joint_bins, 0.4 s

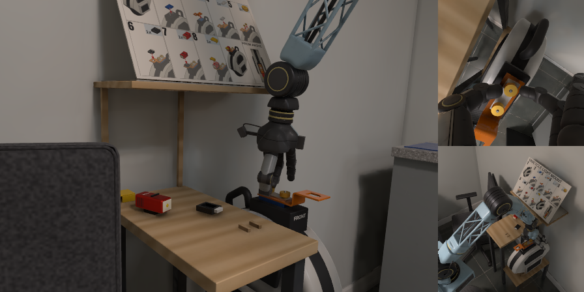R joints 25 42 11 108 -16 25 73, 701 -180 824, 11 -2 -99, 25 -97 5, 29, tips 0 -27 157, 30 119 162, 0 25 160, -30 121 160. Torso joints 488. Base. Camera 307 559 1059, 60 -79 -15, -79 -61 3

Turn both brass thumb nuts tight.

140 132 142 127 115 131 97 37 128 131 129 128 129 127 128 124 129 128 129 128 128 128 128 128
